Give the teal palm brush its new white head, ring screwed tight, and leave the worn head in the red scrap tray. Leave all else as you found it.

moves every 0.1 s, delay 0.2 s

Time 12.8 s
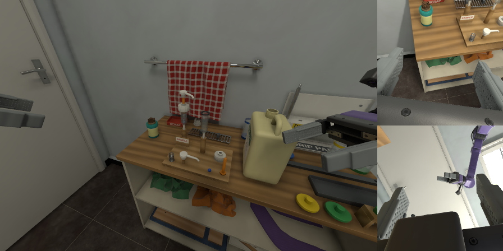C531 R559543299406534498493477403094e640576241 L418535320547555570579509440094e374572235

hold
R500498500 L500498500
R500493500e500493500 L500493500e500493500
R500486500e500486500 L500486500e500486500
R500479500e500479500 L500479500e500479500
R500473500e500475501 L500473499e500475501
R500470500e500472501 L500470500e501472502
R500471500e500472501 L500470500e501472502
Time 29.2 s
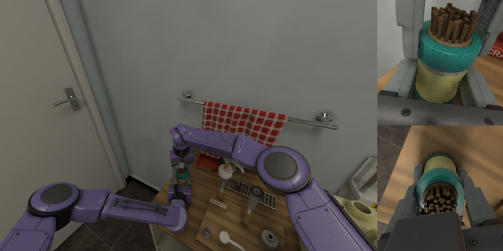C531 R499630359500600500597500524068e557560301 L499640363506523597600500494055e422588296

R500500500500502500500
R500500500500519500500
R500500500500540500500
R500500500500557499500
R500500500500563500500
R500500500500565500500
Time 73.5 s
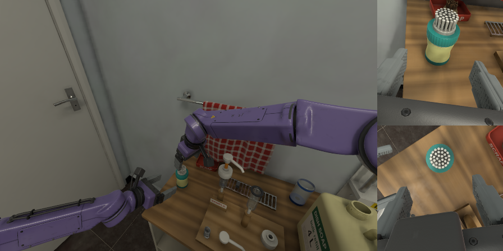C530 R505600349479593531573493568084e572523274 L484625342559542569576499436084e381583262

Re501498498
hold
hold
hold
hold
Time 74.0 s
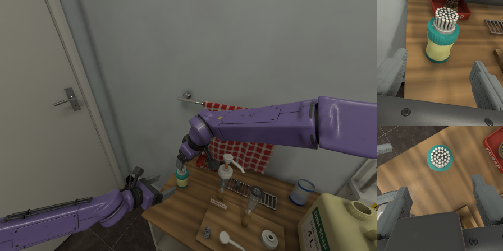C531 R505599348478591534572492569084e573522272 L483624341558543569577499436084e381583261

hold
R501501501
hold
hold
R500500500
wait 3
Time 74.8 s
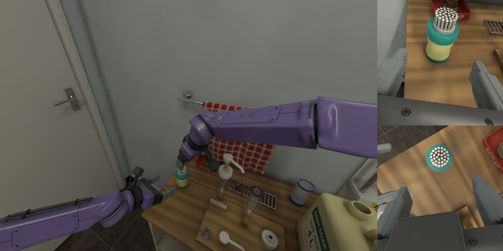C531 R506599348478591534572492569084e573522272 L483624341558543569577499436084e381583261

hold
hold
hold
hold
hold
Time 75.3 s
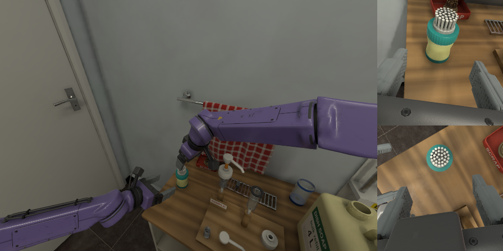C531 R506599348478591534572492569084e573522272 L483624341558543569577499436084e381583261

done
